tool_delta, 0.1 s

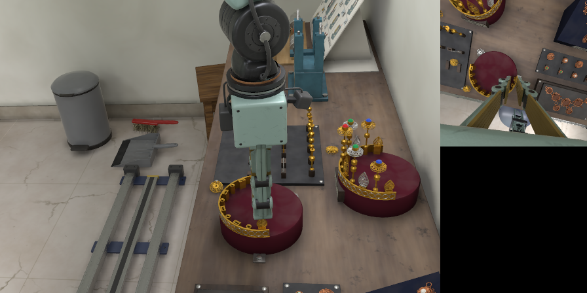R 27 608 689, 0 100 0, 2 0 -100, 18. Camera 730, -5 57 82, 100 8 0

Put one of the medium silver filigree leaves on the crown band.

R510464480500500476500
